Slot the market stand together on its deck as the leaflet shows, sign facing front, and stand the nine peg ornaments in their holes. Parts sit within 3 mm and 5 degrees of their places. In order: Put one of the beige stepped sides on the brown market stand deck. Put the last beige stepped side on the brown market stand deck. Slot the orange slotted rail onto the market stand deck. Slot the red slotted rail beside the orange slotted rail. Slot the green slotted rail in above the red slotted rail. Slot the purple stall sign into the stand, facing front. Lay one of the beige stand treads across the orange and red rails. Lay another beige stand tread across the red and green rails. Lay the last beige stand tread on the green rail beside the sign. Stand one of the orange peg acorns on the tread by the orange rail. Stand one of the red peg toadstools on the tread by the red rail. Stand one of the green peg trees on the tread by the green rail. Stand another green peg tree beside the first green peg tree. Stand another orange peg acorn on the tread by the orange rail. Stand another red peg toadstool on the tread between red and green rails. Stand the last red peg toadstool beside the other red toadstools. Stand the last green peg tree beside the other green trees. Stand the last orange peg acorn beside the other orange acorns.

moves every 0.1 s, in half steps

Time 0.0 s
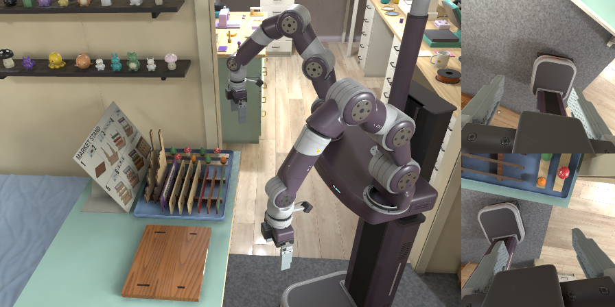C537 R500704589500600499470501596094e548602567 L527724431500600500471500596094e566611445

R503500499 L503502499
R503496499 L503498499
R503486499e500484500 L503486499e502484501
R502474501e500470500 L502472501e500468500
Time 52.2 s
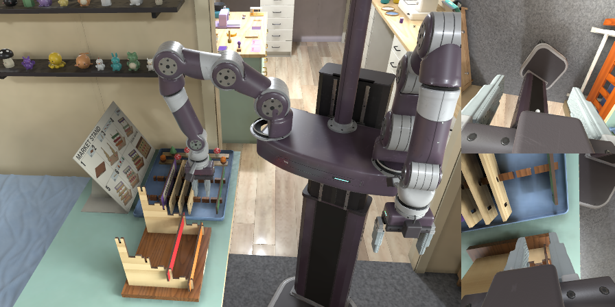C537 R467735507501600498600499492032e455609509 L596691406500600500400500507094e603571433

R541518605504500499505
R539518604
R537516601
R539516598
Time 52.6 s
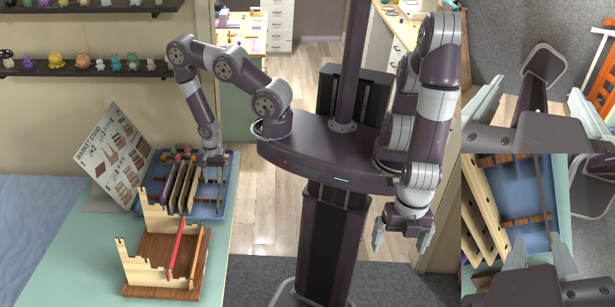C537 R477739532501600499600499492037e460614537 L596691407500600500400500507094e603571433

R534514587502500501503
R524512565
R514508539
R507504517
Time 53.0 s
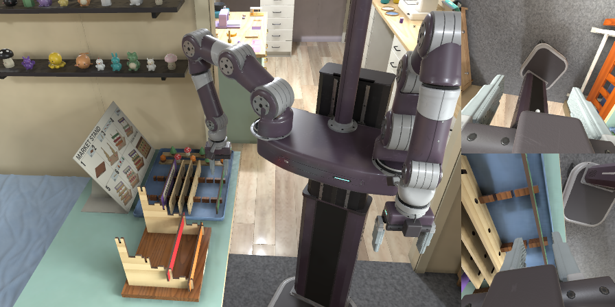C537 R481741544500600499600500492040e470615554 L596691407500600500400500507094e603571433

hold
R500502500
Re527490471
Re527488471
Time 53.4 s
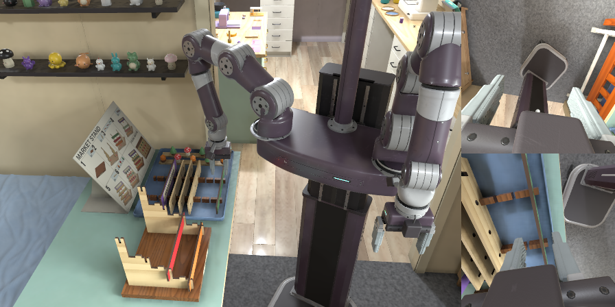C537 R481741544500600499600500492040e470615554 L596691406500600500400500507094e603571433

Re527488471
Re527488471
Re529488472
Re529488472
R501500498
R499500496
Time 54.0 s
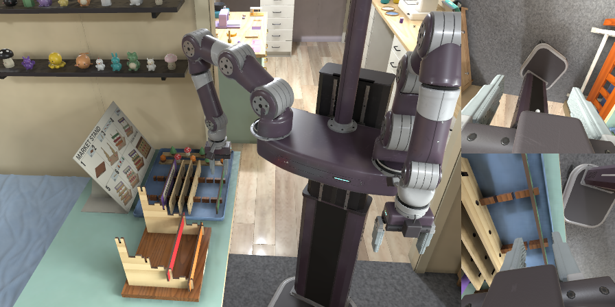C537 R481741544500600499600500492040e470615554 L596691407500600500400500507094e603571433

R499502496
Re527490471
Re529490472
Re529488472
Re529488472
Re529488472
Re529488472
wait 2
R503518499500500500490
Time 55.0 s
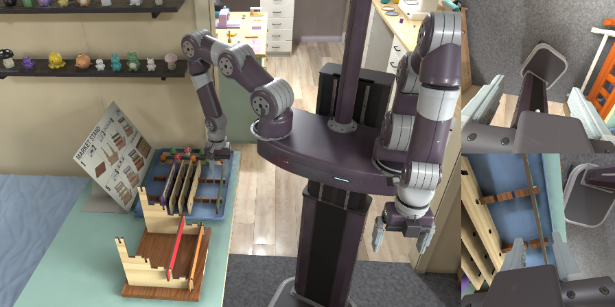C537 R481741544500600499600500492040e470615554 L596691407500600500400500507094e603571433

R503538499500500500480
R503556499
R500566500
R500564500
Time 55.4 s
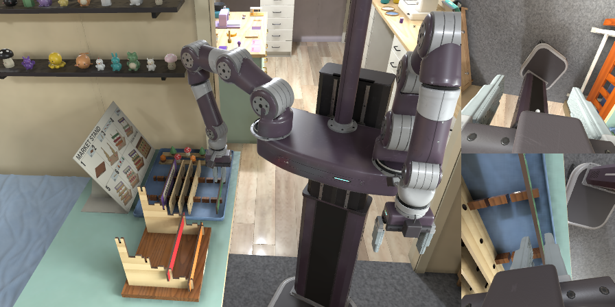C537 R481752544501600499600499492020e468627555 L596691407500600500400500507094e603571433

R503552499
R503534499
R503522499
R501512498
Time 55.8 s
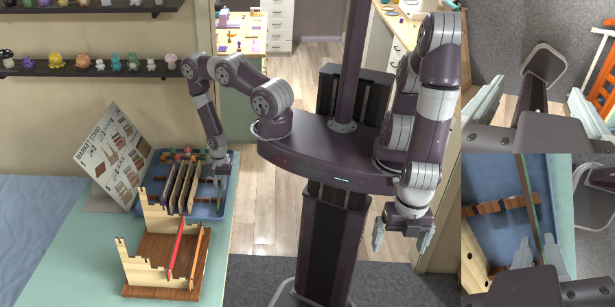C537 R481760544501600499600499492020e467636556 L596691407500600500400500507094e603571433

hold
hold
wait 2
R502502501
R501502503
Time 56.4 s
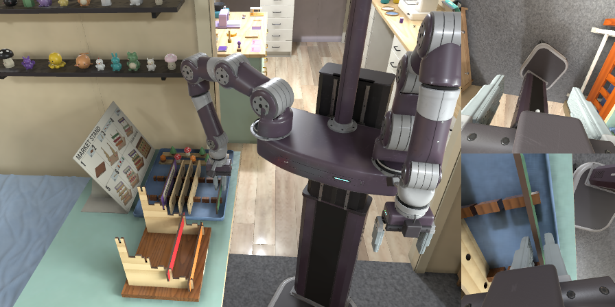C537 R481761544501600499600499492020e467636556 L596691407500600500400500507094e603571433

hold
hold
hold
R503500499500500500480
hold
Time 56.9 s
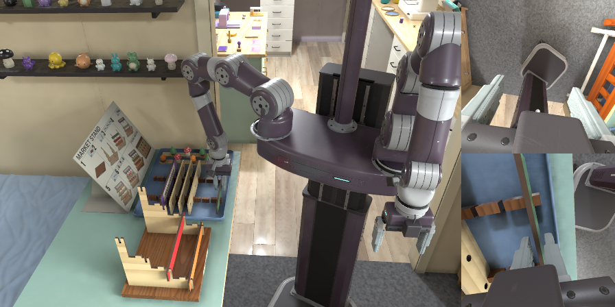C537 R481761544501600499600499492015e467636556 L596691407500600500400500507094e603571433

hold
hold
R501488498
R499464496
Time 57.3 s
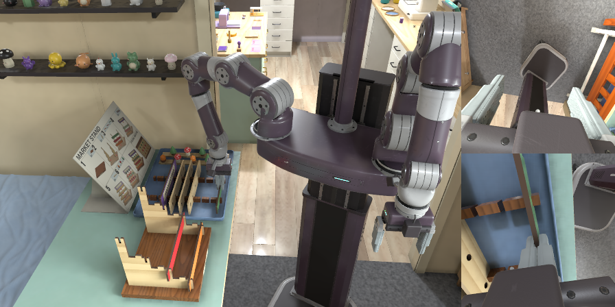C537 R481760544501600499600499492005e467635556 L596691407500600500400500507094e603571433

R493442483
R481426462
R471430437
R461444421
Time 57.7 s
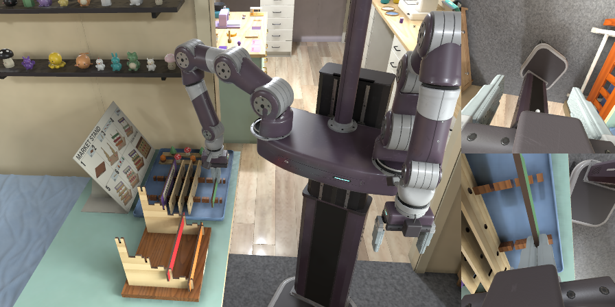C537 R477745537501600500600499492005e463620546 L596691407500600500400500507094e603571433

R455454413
R452458410
R454458411
R455458413498500499500
